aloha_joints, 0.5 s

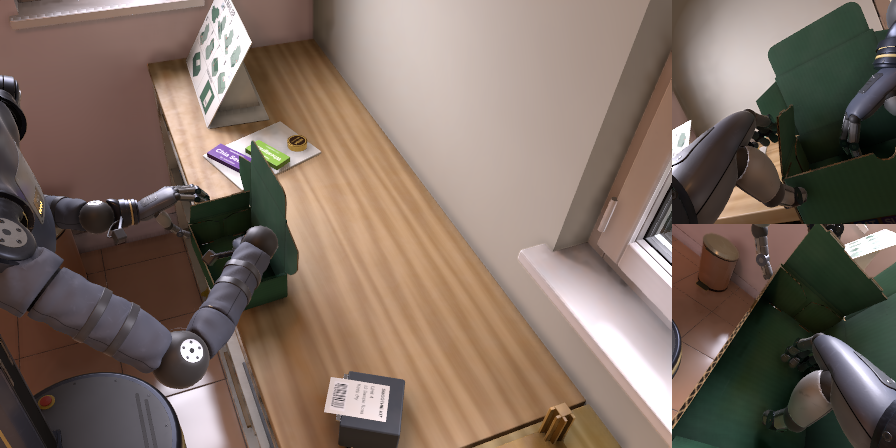R joints 49 28 -67 87 79 -60 -44, 493 -26 836, 1 1 -100, 2 100 1, 70, tips 15 3 124, 21 88 125, 4 87 125, -12 90 122, -27 92 108. L joints -22 19 -35 128 -67 -45 82, 417 112 913, 72 -11 -68, -69 -21 -70, 74, tips 15 -2 124, 21 -91 126, 4 -91 125, -12 -91 121, -26 -90 109. Torso joints 737. Base. Camera 281 -1020 1945, 29 67 -69, 93 -37 4
[-0.384, 0.335, -0.610, 2.237, -1.177, -0.781, 1.432, 0.77, 0.015, -0.002, 0.124, 0.021, -0.091, 0.126, 0.004, -0.091, 0.125, -0.012, -0.091, 0.121, -0.026, -0.090, 0.109, 0.853, 0.493, -1.162, 1.518, 1.385, -1.045, -0.771, 0.73, 0.015, 0.003, 0.124, 0.021, 0.088, 0.125, 0.004, 0.087, 0.125, -0.012, 0.090, 0.122, -0.027, 0.092, 0.108, 0.737, 0.000, 0.000, 0.000]

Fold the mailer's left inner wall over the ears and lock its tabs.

[-0.254, 0.395, -0.667, 2.284, -0.842, -0.883, 0.997, 0.76, 0.015, -0.003, 0.124, 0.022, -0.092, 0.125, 0.004, -0.091, 0.125, -0.012, -0.092, 0.121, -0.027, -0.093, 0.108, 0.841, 0.484, -1.172, 1.484, 1.382, -1.041, -0.792, 0.71, 0.015, 0.006, 0.125, 0.020, 0.088, 0.125, 0.004, 0.089, 0.125, -0.012, 0.090, 0.122, -0.027, 0.092, 0.108, 0.736, 0.000, 0.000, 0.000]
